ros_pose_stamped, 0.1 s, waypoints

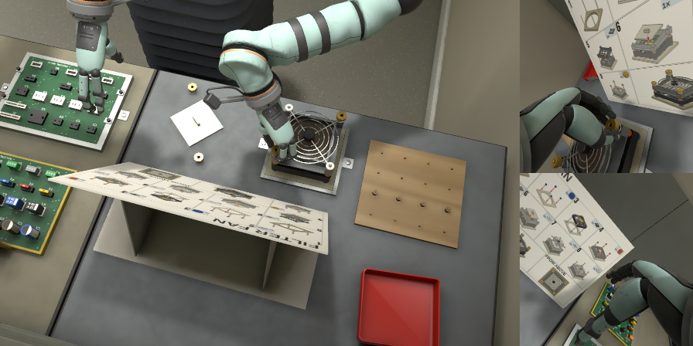R 463 15 244, 0 0 -100, 100 0 0, 81, tips 13 -10 103, 18 89 104, 3 90 105. L 444 299 99, 1 -1 -100, -55 -84 0, 15, tips 11 -25 104, 21 -52 105, 5 -53 106. Base. Camera 843 373 933, -38 -10 -92, -25 97 0
right_pose: {position: {x: 0.4628, y: 0.0145, z: 0.2441}, orientation: {x: -0.708, y: -0.706, z: 0.001, w: 0.000}}
right_gripper: {position: 0.0806}
right_thumb: {thumb_x: 0.0126, thumb_y: -0.0103, thumb_z: 0.1033}
right_index: {index_x: 0.0178, index_y: 0.0890, index_z: 0.1043}
right_middle: {middle_x: 0.0034, middle_y: 0.0896, middle_z: 0.1053}
left_pose: {position: {x: 0.4441, y: 0.2990, z: 0.0987}, orientation: {x: 0.959, y: -0.285, z: 0.005, w: 0.004}}
left_gripper: {position: 0.0153}
left_thumb: {thumb_x: 0.0111, thumb_y: -0.0246, thumb_z: 0.1044}
left_index: {index_x: 0.0206, index_y: -0.0524, index_z: 0.1054}
left_middle: {middle_x: 0.0049, middle_y: -0.0526, middle_z: 0.1056}
base: {forward: 0.0000, left: 0.0000, turn_left: 0.000}

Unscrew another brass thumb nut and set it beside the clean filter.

right_pose: {position: {x: 0.4619, y: 0.0149, z: 0.2445}, orientation: {x: -0.708, y: -0.706, z: 0.000, w: 0.000}}
left_pose: {position: {x: 0.4434, y: 0.2998, z: 0.0993}, orientation: {x: 0.746, y: -0.665, z: 0.002, w: 0.004}}
left_gripper: {position: 0.0231}
left_thumb: {thumb_x: 0.0119, thumb_y: -0.0215, thumb_z: 0.1045}
left_index: {index_x: 0.0205, index_y: -0.0564, index_z: 0.1054}
left_middle: {middle_x: 0.0049, middle_y: -0.0556, middle_z: 0.1056}
base: {forward: 0.0006, left: -0.0008, turn_left: 0.000}
